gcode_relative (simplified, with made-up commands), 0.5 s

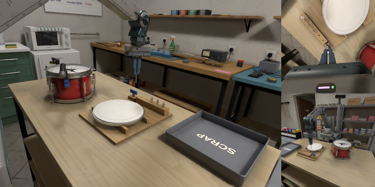R 694 127 173, 1 0 -100, -88 47 -1, 5. Base. Camera 198 -491 381, 60 70 -37, 77 -63 6

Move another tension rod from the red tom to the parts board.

G91 G1 X20.7 Y-48.9 Z-54.6 A0.0 B0.0 C0.0 S0.0
